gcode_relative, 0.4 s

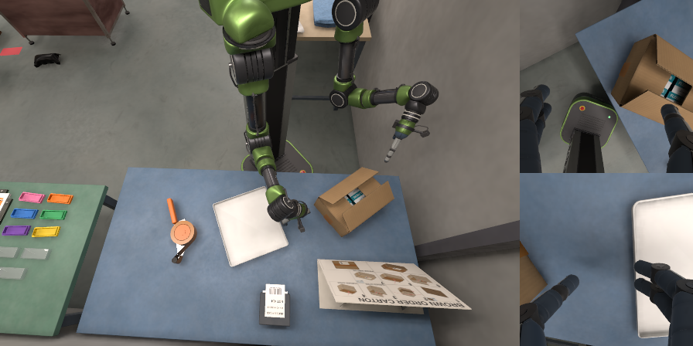R 464 -300 880, 2 0 -100, -31 -95 -1, 65, tips 0 -41 145, 12 41 147, -12 41 146. L 499 196 1031, 18 -10 -98, 32 -94 15, 126, tips 0 75 145, 12 -74 147, -12 -73 147. Base. Camera 597 -550 1910, -35 23 -91, 59 81 -3

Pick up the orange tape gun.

T1 G91 G1 X0.3 Y1.4 Z0.3 A-0.1 B0.0 C0.0 S65.2
T2 G91 G1 X0.3 Y1.7 Z-0.5
M100 (base) -19.1 -24.7 -0.2
